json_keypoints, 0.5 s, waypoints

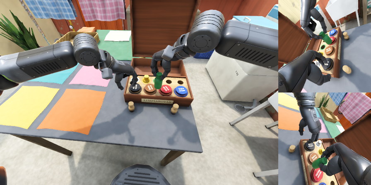R 501 -45 979, 0 0 -100, 74 68 0, 17, tips 15 30 124, 24 62 125, 6 62 125, -10 43 56, -22 42 51. L 480 96 927, 1 0 -100, -59 81 0, 38, tips 15 -20 124, 24 -74 126, 6 -73 126, -10 -40 66, -21 -39 59. Base. Head 5 42. Camera 144 8 1282, 64 6 -77, 9 -100 -1
{"right": {"points": [501.8, -44.7, 1098.8, 487.7, -57.8, 978.9, 515.2, -32.5, 978.7], "thumb": [15.4, 29.9, 123.8], "index": [24.2, 62.2, 125.5], "middle": [6.4, 62.5, 125.4], "ring": [-10.4, 43.2, 55.6], "little": [-21.9, 41.6, 50.8]}, "left": {"points": [478.9, 95.3, 1047.1, 463.1, 119.2, 927.0, 497.2, 72.2, 927.2], "thumb": [15.1, -20.3, 124.4], "index": [23.9, -73.5, 125.7], "middle": [6.3, -73.4, 125.8], "ring": [-9.8, -40.1, 65.9], "little": [-21.1, -39.3, 59.3]}, "base": [0.0, 0.0, 0.000], "head": [0.086, 0.735]}

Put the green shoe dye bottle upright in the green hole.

{"right": {"points": [577.5, -50.2, 1089.4, 568.7, -57.9, 969.5, 585.8, -43.5, 969.4], "thumb": [16.1, 42.4, 120.3], "index": [22.8, 54.9, 123.4], "middle": [6.1, 56.7, 123.2], "ring": [-10.6, 43.5, 55.4], "little": [-21.5, 41.5, 50.7]}, "left": {"points": [427.6, 76.7, 1023.9, 417.2, 103.7, 903.9, 439.0, 49.9, 904.0], "thumb": [15.1, -20.4, 124.4], "index": [23.9, -72.8, 125.8], "middle": [6.3, -73.4, 125.7], "ring": [-9.9, -40.0, 65.6], "little": [-20.8, -39.4, 59.3]}, "base": [-0.1, -0.2, 0.000]}
